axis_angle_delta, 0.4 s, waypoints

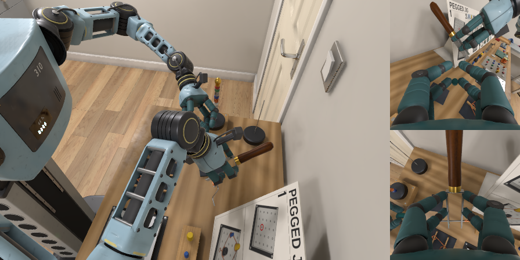R 537 -71 187, 50 20 -84, 22 -97 -10, 24, tips 18 -20 130, 19 20 130, -19 20 130, -19 -20 130. L 489 57 182, 33 -89 -33, -85 -43 30, 10, tips 18 14 131, 19 -12 130, -19 -14 130, -19 14 130. Base. Camera 457 -400 699, 1 65 -76, 100 0 1

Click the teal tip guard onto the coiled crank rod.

right position: -3.0 3.7 -8.6; rotation: 0.00 0.74 -0.67 32.7; gripper: 1.0; thumb: 0.0 2.6 -1.2; index: 0.1 -4.1 -2.5; middle: 0.1 -4.1 -2.6; ring: 0.1 4.2 -2.8
left position: -0.7 1.9 2.5; rotation: -0.92 0.35 -0.15 5.7; gripper: 0.9; thumb: 0.0 0.0 0.0; index: 0.0 0.0 0.0; middle: 0.0 0.1 0.0; ring: 0.0 -0.1 0.0
base: 0.0 0.0 0.0
